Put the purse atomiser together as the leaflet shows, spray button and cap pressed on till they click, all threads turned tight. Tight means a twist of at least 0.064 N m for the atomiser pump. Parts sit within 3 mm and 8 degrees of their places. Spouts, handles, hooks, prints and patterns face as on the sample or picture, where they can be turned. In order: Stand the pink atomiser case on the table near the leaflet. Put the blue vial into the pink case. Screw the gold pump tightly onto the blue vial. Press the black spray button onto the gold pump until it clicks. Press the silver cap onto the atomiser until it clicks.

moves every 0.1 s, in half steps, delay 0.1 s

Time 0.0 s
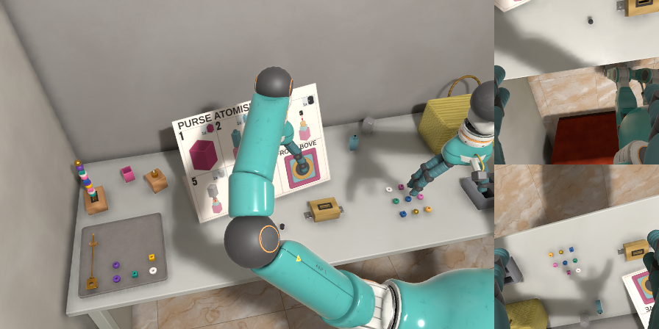C547 R606673388501600500400501502126t500425646i512574647m488574647e676641393 L512676408500600500600500498126t500575645i512426647m488426647e500645339

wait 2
L498502499500498500500
L495506497501496498500
L490508497500492496500
L487512494500488496500
L484516495500486496500
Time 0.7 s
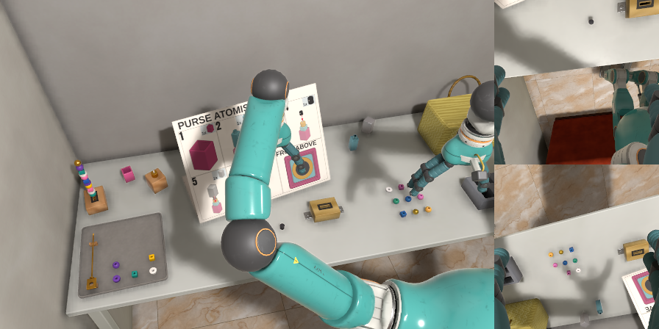C547 R606673388501600500400501502126t500425646i512574647m488574647e676641393 L511677407502600501600498502126t500575645i512426647m488426647e499646339

L483520494501484494500e477524491
L483526494501482494500e472530492
L484530495500482493500e472532492
L489534498499480490500e473532495
L493538500497480489500e472536500
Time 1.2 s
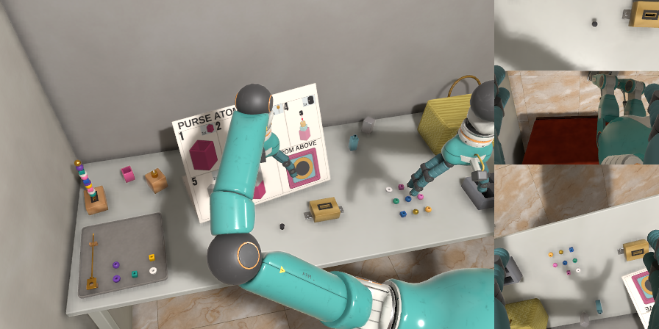C547 R606673388501600500400501502126t500425646i512574647m488574647e676641393 L507684406508600502598491519126t500575645i512426647m488426647e492653336

L496540502496480491500e472540504
L504544505496480491500e473542509
L511546509496482491500e476542513
L519546511494482491500e477542519
L528544515492484493500e479542527
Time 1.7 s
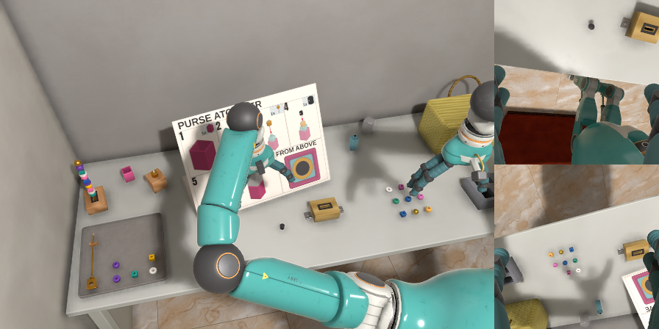C547 R606673388501600500400501502126t500425646i512574647m488574647e676641393 L508696407518598501591483537126t500575645i512426647m488426647e485664338

L536542517494486494500e483538532
L542538519493488496500e487534537
L547534519494490499500e492528540
L551530517495490501500e497522543
L553524516493492503500
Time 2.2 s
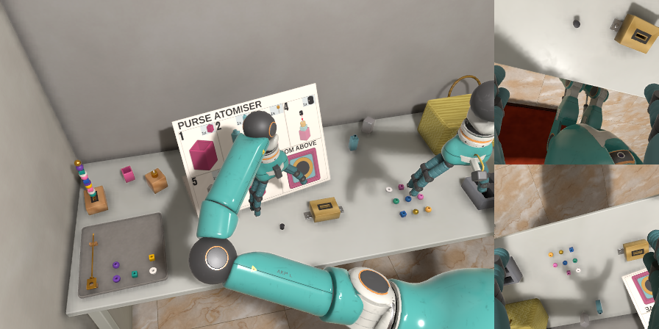C547 R606673388501600500400501502126t500425646i512574647m488574647e676641393 L519706412521598497585483549126t500575645i512426647m488426647e481674347

L556520513495494504500
L554518512497494505500e509506543
L553512509498494508500e512498542
L552508506501494510500e514490539
L546506505501494510500e514490534
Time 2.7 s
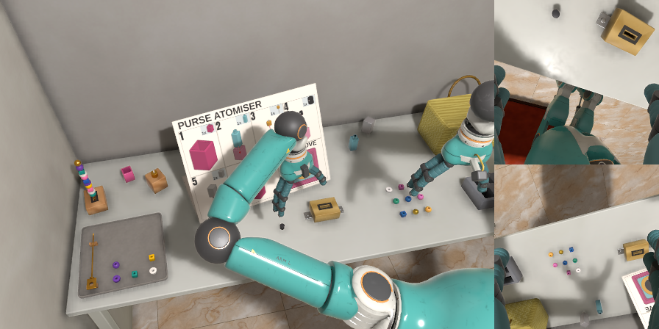C547 R606673388501600500400501502126t500425646i512574647m488574647e676641393 L534711415516599495583490555126t500575645i512426647m488426647e482676359

L541504502501496510500e515486530
L537502501503496511500e515482525
L532500498504496509500e516484524
L527500498504496509500e514486520
L522500499504496509500e511484513
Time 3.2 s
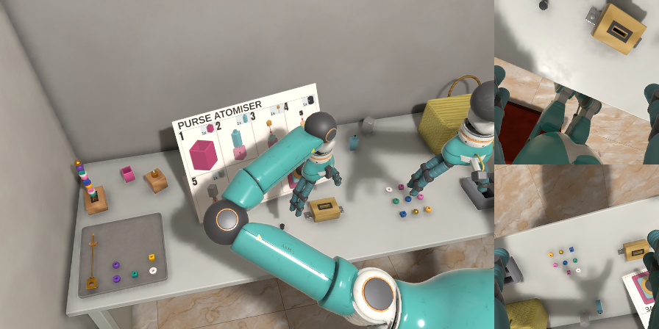C547 R606673388501600500400501502126t500425646i512574647m488574647e676641393 L544712415506600497581497558126t500575645i512426647m488426647e486672367

L517498499503496507500e510486511
L513498498501498505500e508490510
L508500498502498504500e508492507
L505500499
L502500501500500500500
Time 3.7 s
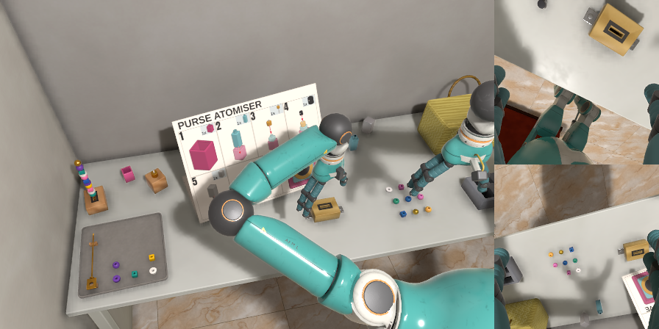C547 R606673388501600500400501502126t500425646i512574647m488574647e676641393 L548712414500600500580500561126t500575645i512426647m488426647e489669371

L500500500
hold
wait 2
B501502501
B503505503
B505509505
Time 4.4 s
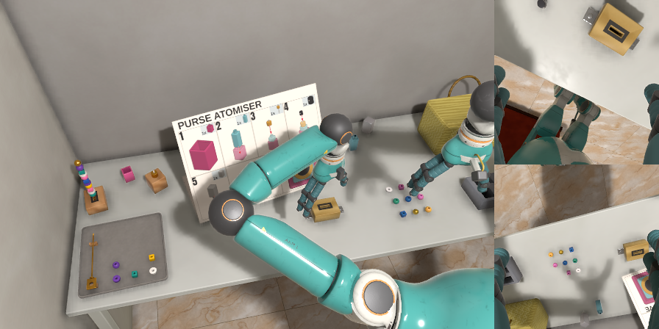C547 R606673388501600500400501502126t500425646i512574647m488574647e675641393 L548712414500600500580500561126t500575645i512426647m488426647e489669371

B506513508
B508517510
B511521512
B513525514
B514528516
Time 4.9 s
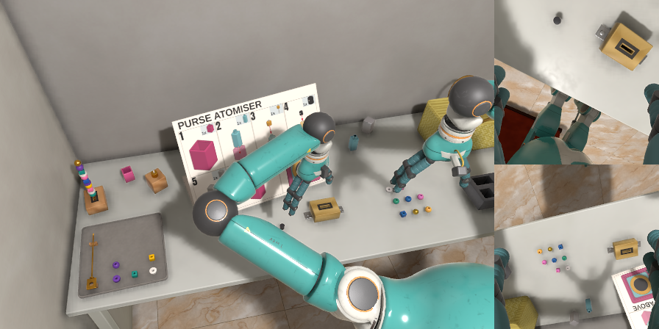C547 R596673392500600500400500499126t500425646i512574647m488574647e665641399 L537712416500600500578500563126t500575645i512426647m488426647e479669371

B515530517
B516532518
B517534520
B518536521
B518537521
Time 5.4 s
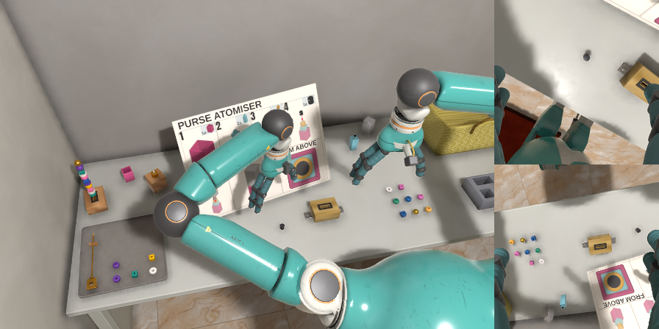C547 R573673399500600500400501492126t500425646i512574647m488574647e642641411 L513712419500600500573500568126t500575645i512426647m488426647e459669370

B518538522
B518538522
B519538522
B519537521
B518535520
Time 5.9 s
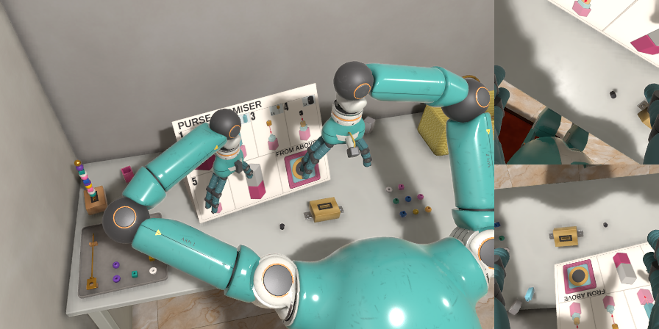C547 R545673406501600500401501484126t500425646i512574647m488574647e613641423 L483712421500600500567500574126t500575645i512426647m488426647e433669367

B517534519
B516532519
B514529517
B513526515
B512524513
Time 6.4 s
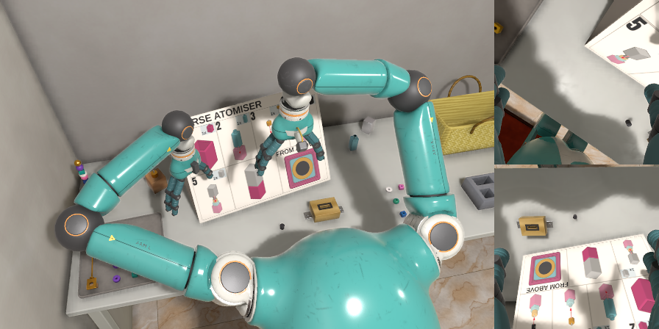C547 R520673410501600500403501477126t500425646i512574647m488574647e586641432 L457712420500600500562500579126t500575645i512426647m488426647e412669363

B510520512
B508516510
B506512507
B504508504
B502504502
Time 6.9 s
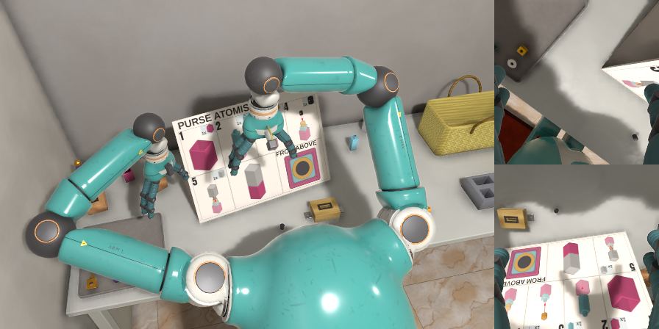C547 R506673411501600500404501473126t500425646i512574647m488574647e571641436 L442712419500600500558500581126t500575645i512426647m488426647e400669360

hold
hold
hold
hold
hold
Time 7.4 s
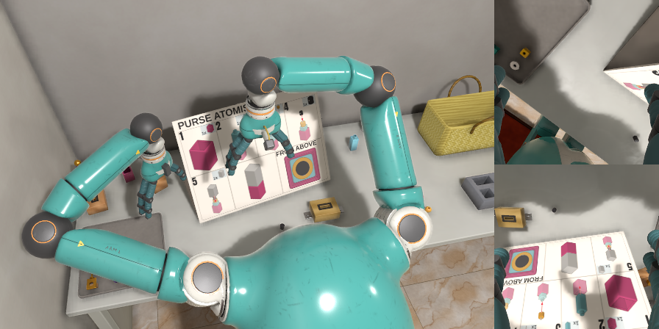C547 R505673411501600500404501472126t500425646i512574647m488574647e570641436 L441712419500600500558500581126t500575645i512426647m488426647e398669359

E490501
E464502
E431505
E403507
E391508
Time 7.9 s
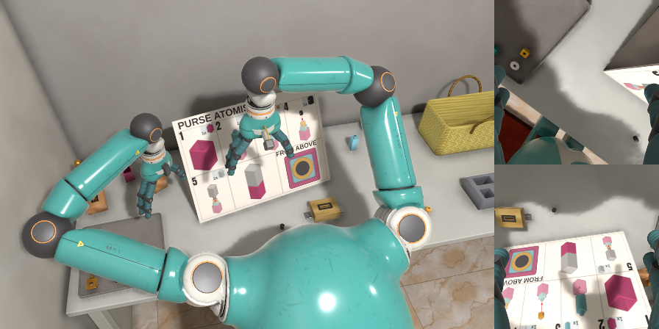C547 R505673411501600500404501472126t500425646i512574647m488574647e570641436 L441712419500600500558500581126t500575645i512426647m488426647e398669359

E399507
E427505
hold
hold
hold
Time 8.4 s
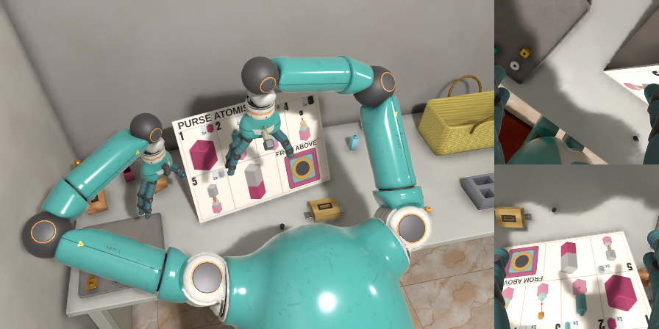C547 R505673411501600500404501472126t500425646i512574647m488574647e570641436 L441712419500600500558500581126t500575645i512426647m488426647e398669359

hold
hold
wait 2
R517510514500492500500t500508500i500492500m500492500 L492504508500494500500t500492500i500509500m500509500
R538524531500482500500t500512500i500488500m500488500 L483510519500488500500t500488500i500512500m500512500
R560536549500474500500t500511500i500489500m500489500 L474514531500482500500t500489500i500511500m500511500
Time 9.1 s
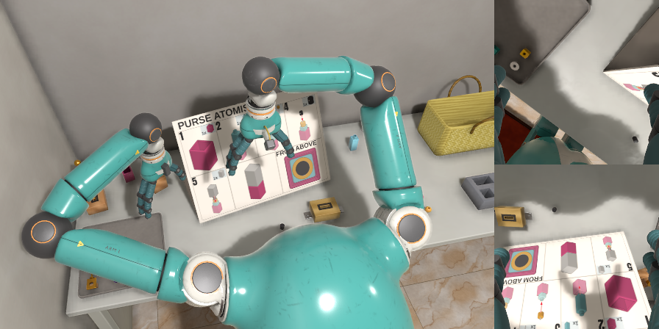C547 R506673412501600500405501470126t500427646i512572647m488572647e571641437 L440712419500600500557500583126t500573646i512428647m488428647e398669359

R574542560500468500500t500509499i500490499m500490499 L468518540500478500500t500491500i500511500m500511500
R582548564500466500500t500507500i500489500m500489500e587552541 L462522547500474500500t500493500i500511500m500511500
R581550566500464500500t500506500i500489500m500489500e594548528 L457524552500470502500t500494500i500511500m500511500
R581548566500464500500t500506500i500488500m500488500e600540513 L455524553500470502500t500494500i500511500m500511500
R583548567500464498500t500507500i500489500m500489500e600540503 L455524553502470500500t500494500i500511500m500511500
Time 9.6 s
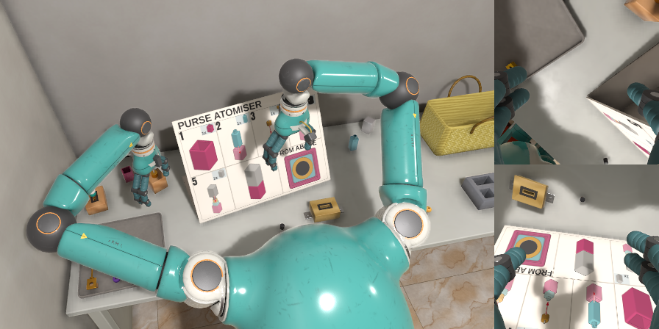C547 R526685428500600500418500443093t500442646i512553647m488553647e593654448 L431717431500600500537500593093t500558646i512447647m488447647e399670364

R583548565500462498500t500507500i500489500m500489500e599534490 L455524551502468500500t500493500i500511500m500511500
R581548566500462498500t500508500i500488500m500488500e593538487 L455524551500468502500t500492500i500511500m500511500
R579548568502464500500t500509500i500488500m500488500e583546487 L455524553500470502500t500491500i500511500m500511500
R576550571502464500500t500509500i500489500m500489500e576548483 L455524553502470500500t500491500i500505500m500505500
R570548578500462498500t500509500i500495500m500495500 L455524551502468500500t500491500i500505500m500505500
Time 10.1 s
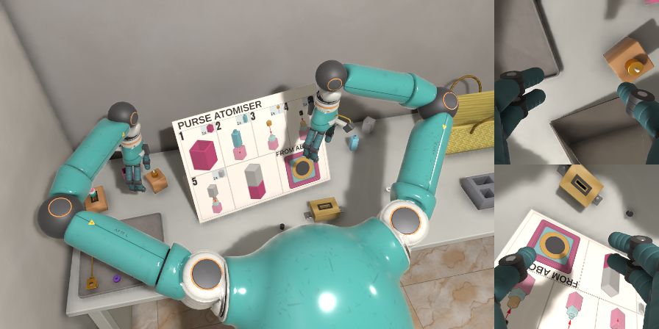C547 R548699446500600500442500418065t500453646i512536647m488536647e619666446 L419724445500600499508501600066t500547646i512463647m488463647e401672374

R563546582500462498500t500511500i500496500m500496500 L455524551501470502500t500491500
R560548586500464500500t500512500 L455524553501470502500t500497499i500505499m500505499
R557548589502464500500t500503499i500495499m500495499 L455524553500470500500t500487497i500512497m500512497
R557548589502462500500t500512497i500488497m500488497 L455524553500468500500t500497499i500502499m500502499
R557548589502462499500t500505499i500497499m500497499e518518492 L457526552501468502500t500488498i500506499m500506499
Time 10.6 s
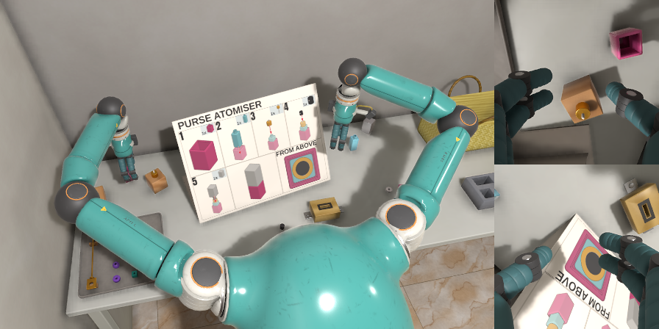C547 R566712469500600499473499404043t500468646i512528647m488528647e632677442 L406730460501600500479500598047t500535645i512471646m488471646e405676386

R555548589502462499500t500512498i500494499m500494499 L460528546501472502500t500502501i500494501m500494501
R556548587502462500500t500497501i500506501m500506501 L466528539502476500500
R556550587502462500500t500496501 L477528528500482500500i500494501m500494501
R553550582502464499500i500506501m500506501 L488524516500488502500
R539548562502472499500 L494514507
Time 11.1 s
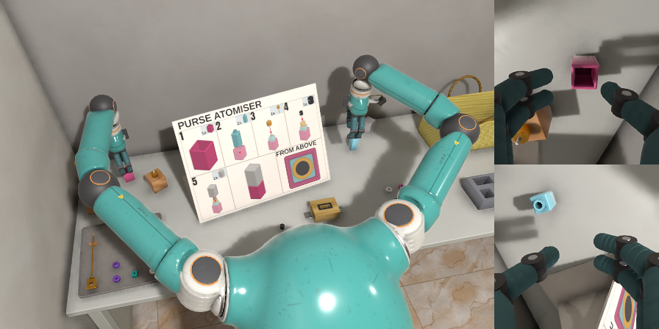C547 R582726494500600499509499400035t500473645i512525646m488525646e635683442 L397738472501600500455501589046t500532645i512469646m488469646e412682399

R524544538502480500500
R510526519502490500500
hold
hold
hold
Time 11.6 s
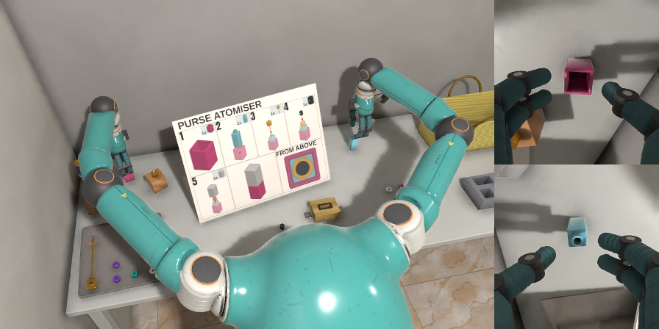C547 R588735503500600500524500403040t500471645i512528646m488528646e634687444 L396740472500600500453500588047t500533645i512468646m488468646e412683400

L501516504502500499500t500496500i500504500m500504500
L503530507t500497500i500502500m500502500
L503536505i500503500m500503500
L501534502t500496500i500503500m500503500
L500520500t500491498i500507499m500507499
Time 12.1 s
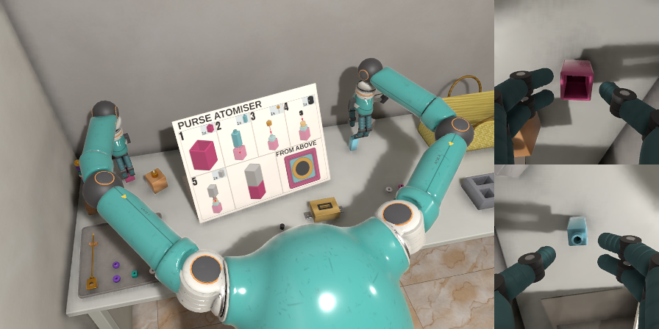C547 R588735503500600500524500403040t500471645i512528646m488528646e634687444 L396745473500600501453500588042t500530645i512471646m488471646e412685400

L500506500t500497500i500502500m500502500
Lt500502500i500499500m500499500
Lt500498501i500503501m500503501
hold
hold
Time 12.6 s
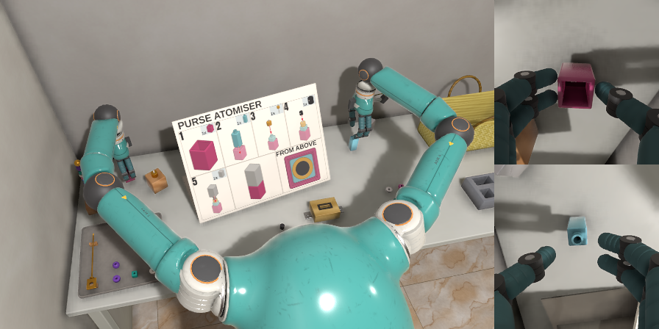C547 R588735503500600500524500403040t500471645i512528646m488528646e634687444 L396748474500600501453500588033t500525645i512475647m488475647e412686400

Li500506500m500506500
Lt500497499i500503499m500503499
Lt500492497i500506498m500506498
Lt500486495i500508497m500508497
Li500509497m500509497
Lt500487496i500510497m500510497
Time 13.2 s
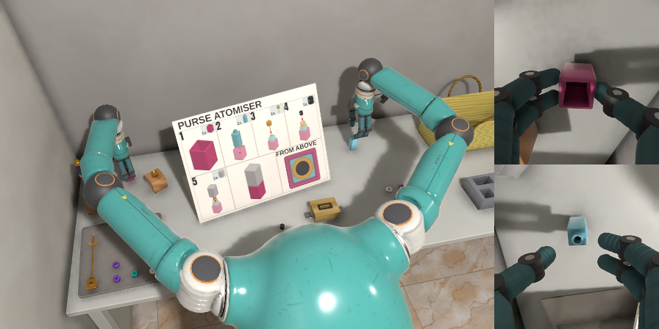C547 R588735503500600500524500403040t500471645i512528646m488528646e634687444 L396748474500600501453500588027t500523645i512478647m488478647e412686400

hold
hold
L504480491e495480485
L514462476
L528464451
L540478425
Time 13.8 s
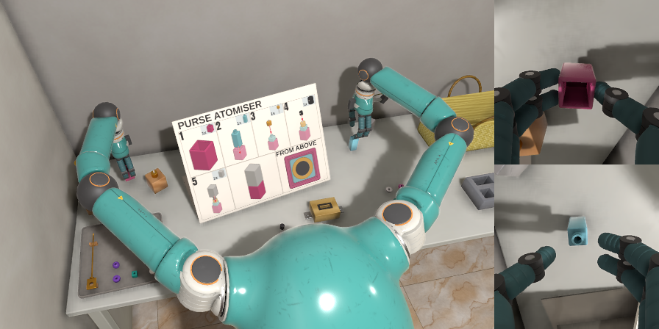C547 R588735503500600500524500403040t500471645i512528646m488528646e634687444 L399743470500600501453499588027t500522645i512478647m488478647e410683397

L550484411
L553484406
L553484404
L556486402
L556486402
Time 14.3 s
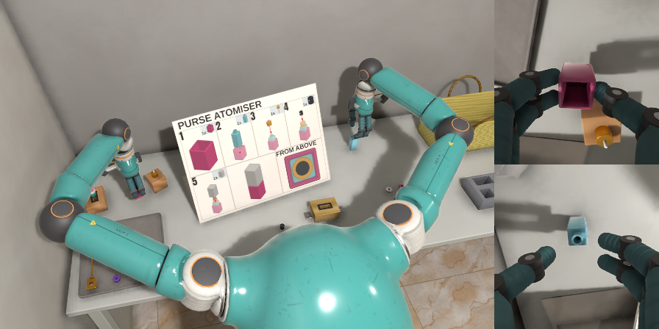C547 R588735503500600500524500403040t500471645i512528646m488528646e634687444 L412738445500600501453499588027t500522645i512478647m488478647e399677373

L555484404
L559484407
L566488413
L581494433
L598500459e505484514
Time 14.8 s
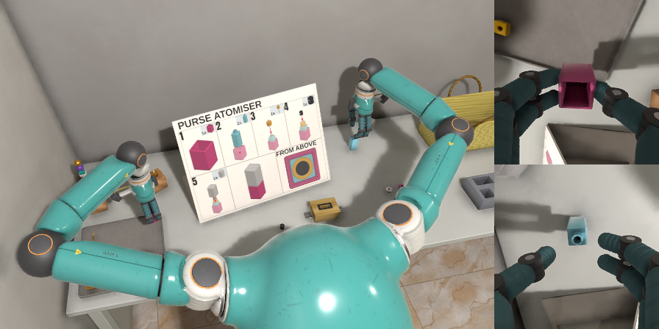C547 R588735503500600500524500403040t500471645i512528646m488528646e634687444 L429735419500600501453499588027t500522645i512478647m488478647e395676353

L609506482
L612508495
R500502500 L613510498
L613510498e535474595
L613510498e547468597
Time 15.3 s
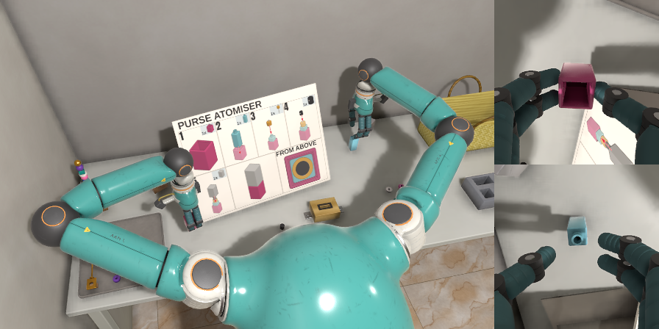C547 R588735503500600500524500403040t500471645i512528646m488528646e634687444 L459737415500600500453500588027t500522645i512478647m488478647e399672367

L611510499
L611512499
L609514499
L585522497
L554532498
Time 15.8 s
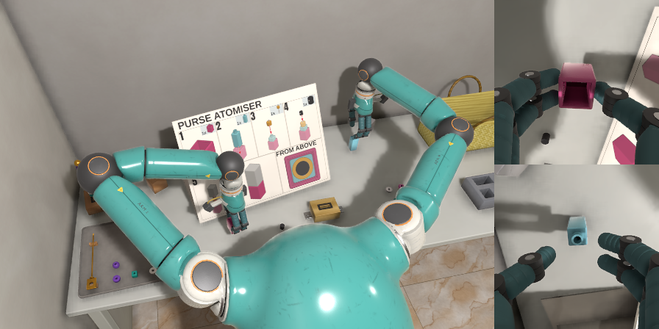C547 R588735503500600500524500403040t500471645i512528646m488528646e634687444 L489741414500600500453500588027t500522645i512478647m488478647e416665396

L527526498
hold
hold
hold
L500508502e502498500
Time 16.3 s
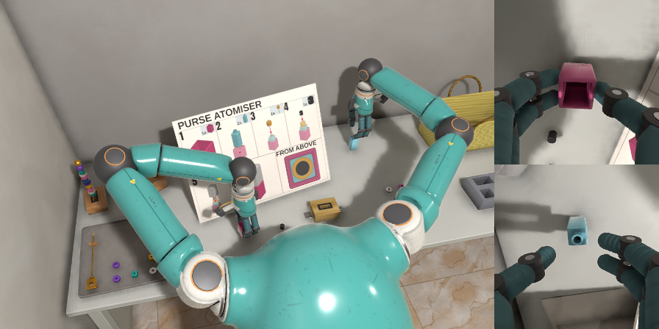C547 R588735503500600500524500403040t500471645i512528646m488528646e634687444 L494745414500600500453500588027t500522645i512478647m488478647e423666403

L500516502
L500516500
L499512498t500491497i500508498m500508498
L500506500t500497499i500503499m500503499
L500502500t500501500i500499500m500499500
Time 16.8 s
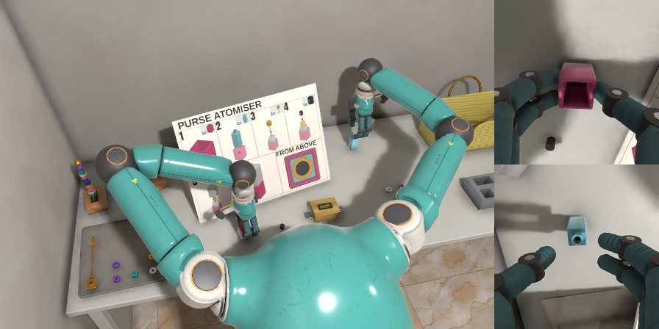C547 R588735503500600500524500403040t500471645i512528646m488528646e634687444 L494748414500600500453500588027t500523645i512478647m488478647e423667404

Lt500502500i500498500m500498500
Lt500503500i500496500m500496500
Lt500504500i500496500m500496500
Lt500505500i500494500m500495500
Li500496500m500496500
hold
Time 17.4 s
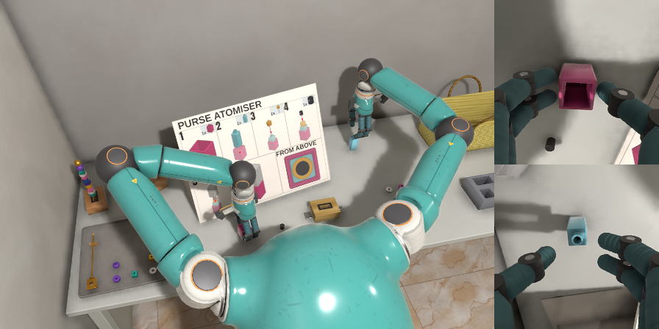C547 R588735503500600500524500403040t500471645i512528646m488528646e634687444 L494748414500600500453500588039t500529645i512472647m488472647e423667404

hold
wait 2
R502512500498498500500
R504524501t500505499i500497499m500497499
R502530500500498498500t500503500i500497500m500497500
R500530500500498498500t500503500
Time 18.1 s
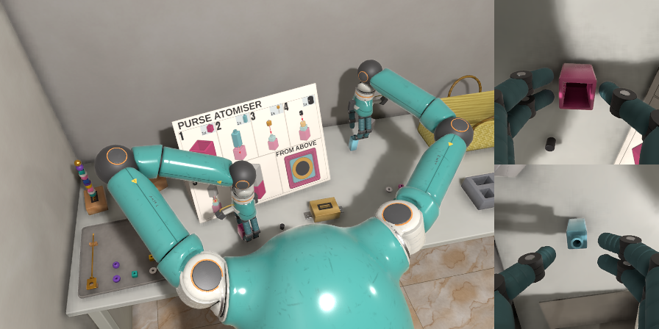C547 R588737503500600499525499403038t500472645i512528646m488528646e634688444 L494748414500600500453500588042t500530645i512471647m488471647e423667404

R500530500t500508498i500493499m500493499
R500526500t500501500i500500501m500500501
R500516500t500506499i500495499m500495499
Rt500497502i500501501m500501501e500494498
hold
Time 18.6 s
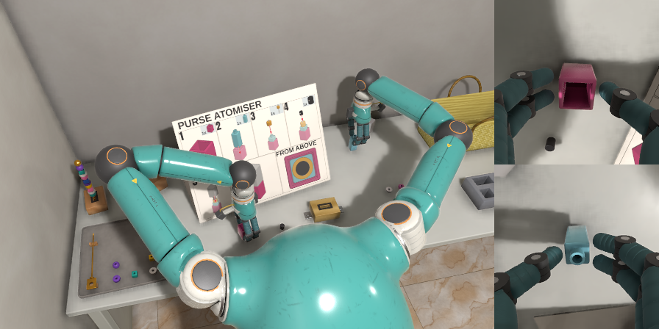C547 R589744503501600499525499403028t500478644i512523646m488523646e634690444 L494748414500600500453500588042t500530645i512471647m488471647e423667404

Rt500501501i500498501m500498501
Rt500505500i500495500m500495500
hold
Rt500505500i500495500m500495500
Rt500499500i500499500m500498500
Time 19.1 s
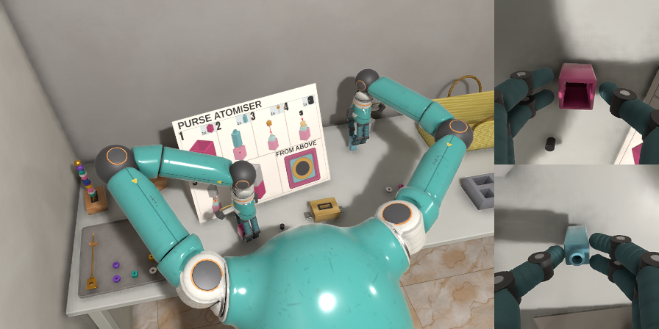C547 R589744503501600500525499403022t500481645i512519647m488519647e634689444 L494748414500600500453500588042t500530645i512471647m488471647e423667404

Rt500506498i500496499m500496499
Rt500512495i500491497m500492497
Rt500517493i500488495m500488495
hold
Ri500487496m500487496
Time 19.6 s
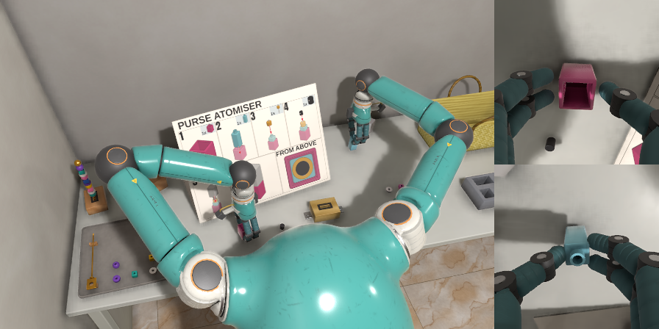C547 R589744503501600500525499403018t500482645i512518646m488518646e634689444 L494748414500600500453500588042t500530645i512471647m488471647e423667404

Ri500488496m500488496
hold
hold
R496478491 L500480500
R489456477 L498462500
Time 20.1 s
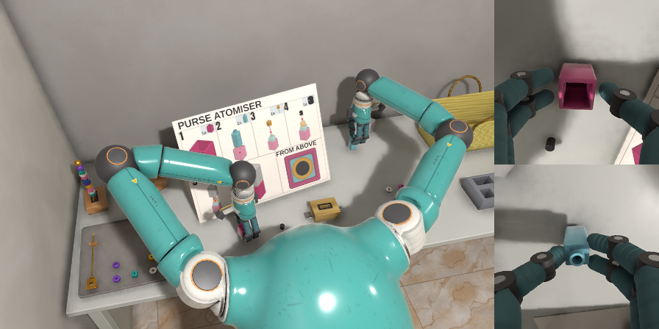C547 R589744503501600499525499403018t500482645i512517646m488517646e634689444 L494748414500600500453500588042t500530645i512471647m488471647e423667404

R475448447500496500500 L485458503
R461450419500494500500 L466462506t500497500i500504500m500504500
R450454408500494500500 L432470511t500498500i500502500m500502500
R446460407498494500500 L402478516t500494499i500506499m500506499
R434472413498494500500 L387482517t500499500i500501500m500501500e432516406
